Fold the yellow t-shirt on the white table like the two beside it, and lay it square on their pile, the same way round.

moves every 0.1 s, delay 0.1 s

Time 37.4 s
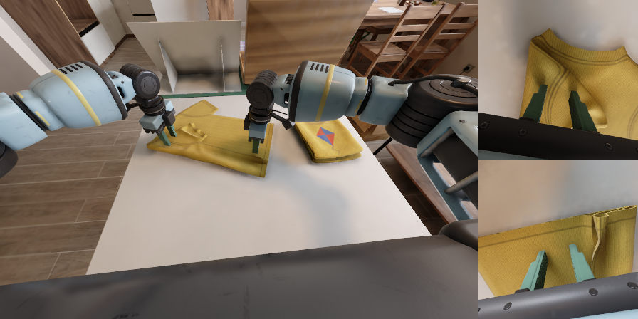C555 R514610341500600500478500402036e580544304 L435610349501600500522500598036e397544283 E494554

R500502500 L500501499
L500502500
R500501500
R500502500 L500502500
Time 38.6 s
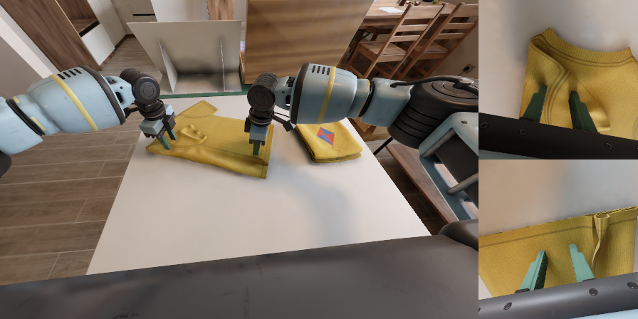C555 R514611340500600500481500402036e581545303 L435612345501600500519500598036e394545281 E494554

R503501489500496500500 L501501476499495500500
R503502488500495500500 L502501473499495500500
R502501488499494500500 L502501471500494500500
R502501487499493500500 L501501470500494500500
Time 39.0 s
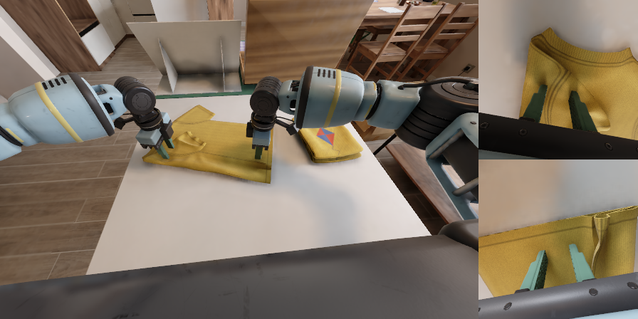C555 R515611335500600501488501401036e584545303 L436612334501600500512500599036e388544277 E494554

R501501486500494500500 L501501469499494500500
R500501486500494500500 L502501470499494500500
R500501487499494500500 L501501471499494500500
R500501488499494499500 L501501473499494500500
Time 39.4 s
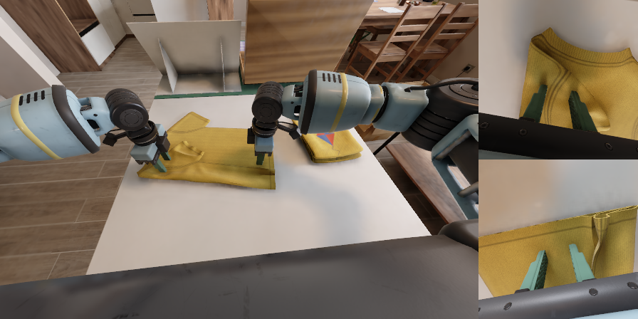C555 R515611329499600501498501400036e587545302 L437612321501600500502500600036e380545271 E494554

R499501489500495499500 L501501475499495500500
R499501490500495500500 L501501477500495500500
R499501491500496500500 L501501480500496500500
R499501493500497500500 L500501485499497500500
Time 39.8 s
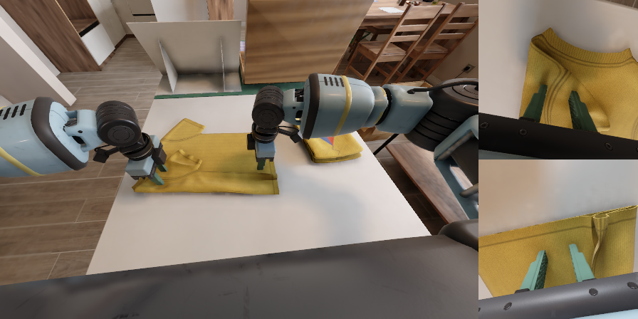C555 R515611324500600501506501400036e588545302 L437612310501600501494499600036e376545266 E494554

R499501495499498500500 L500502490499498500500
L500501495
L500501498
R500501500500500500500
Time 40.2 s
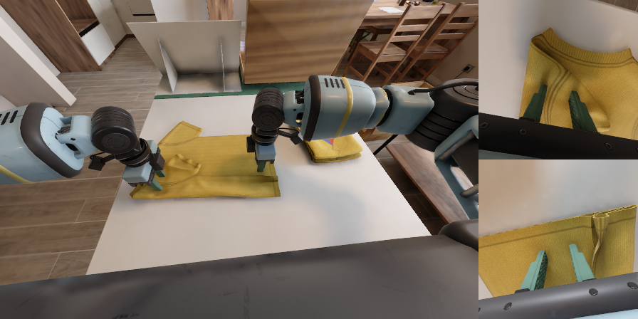C555 R515611323500600500508500400036e588545302 L437612306501600500492500600036e374545264 E494554

hold
hold
L501494501
L502487503500500501500
L507483510
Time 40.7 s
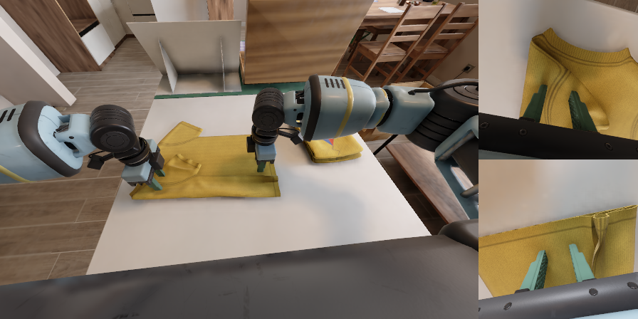C555 R515611323500600500508500400036e588545301 L438610306500600500492500600036e374545264 E494554

L512482519
L514487524
L515493526
L513499524
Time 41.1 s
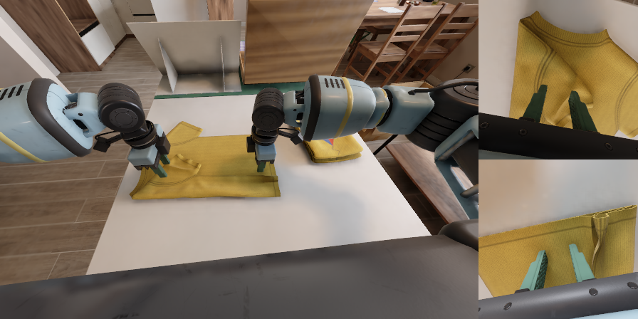C555 R515611323500600500508500400036e588545302 L443604315500600500492500600036e379542270 E494554

L510503518
L506503510
hold
hold
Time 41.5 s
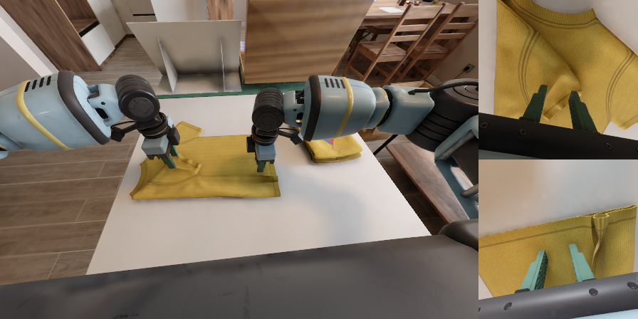C555 R515611323500600500508500400036e588545301 L446604321500600500492500600036e385543275 E494554

hold
L498506500e497499498
L497512499500499499500
L497513499
L497512499500500500500
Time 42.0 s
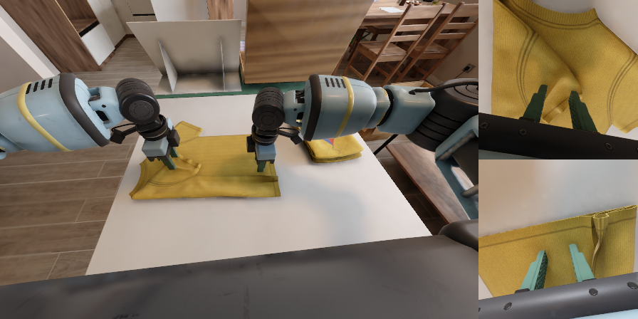C555 R515611323500600500508500400036e588545301 L446606321500600500491500600036e385543275 E494554

L498510500
L500507501
L500504501
L500501500500500500492
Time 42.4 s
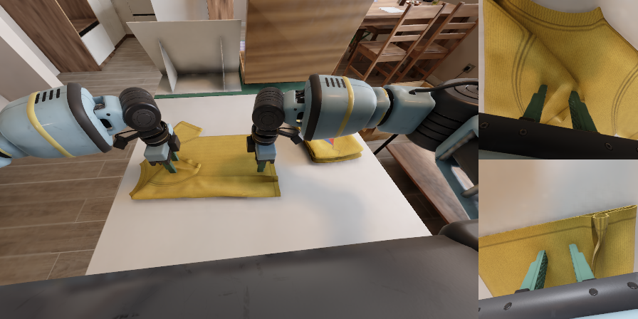C555 R515611323500600500508500400036e588545301 L445611321500600500491500600036e385545274 E494554

L500500499
L500500498500500500495
L500500498
L500501498500500500494
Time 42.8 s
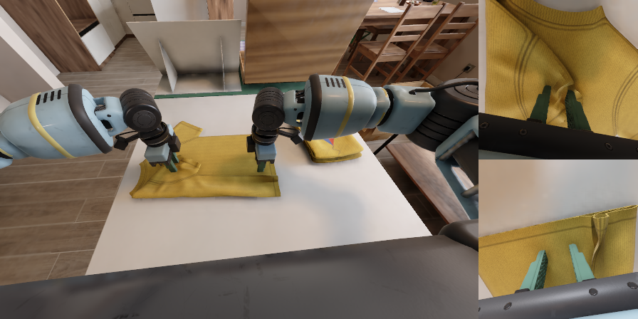C555 R515611323500600500508500400036e588545301 L445611320500600500491500600024e384545274 E494554

L500501498
L500500498500500500496
L501500498
L501500498500500500495
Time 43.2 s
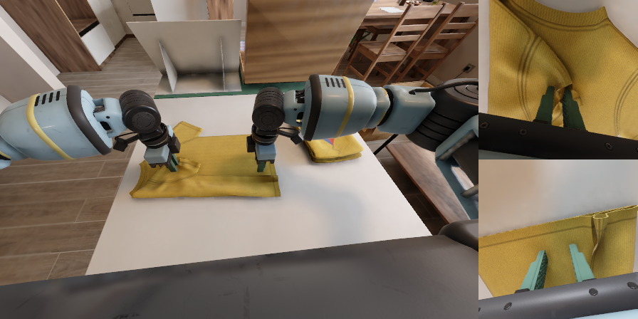C555 R515611323500600500508500400036e588545301 L445611319500600500491500600015e384545274 E494554

L500500498
L500500498500500500497
L500500498
L500501498500500500495
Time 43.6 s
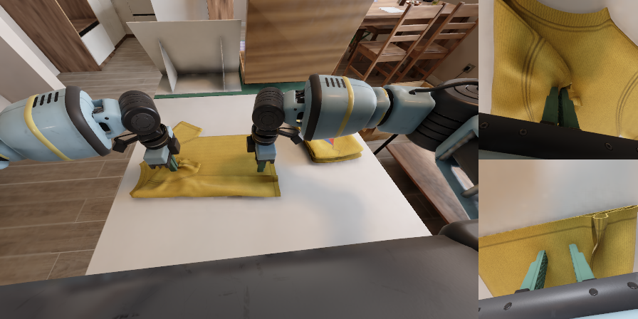C555 R515611323500600500508500400036e588545301 L445611319500600500491500600003e384545274 E494554

L500501498
L500500498
hold
hold
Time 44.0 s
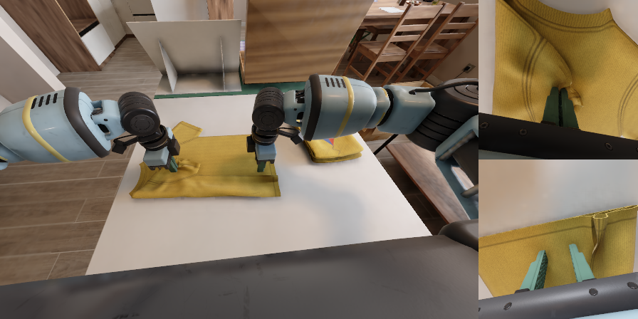C555 R515611323500600500508500400036e588545301 L445611318500600500491500600002e383545273 E494554

hold
L501496499
L501491497
L501485496
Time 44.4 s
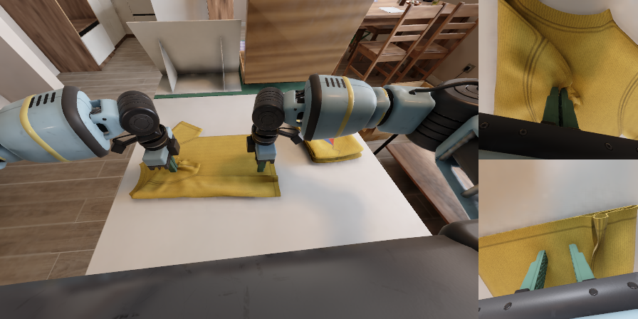C555 R515611323500600500508500400036e588545301 L445610317500600500491500600002e383545273 E494554

L501482494
L501482491499500501500
L500484491e498489498
L500490494
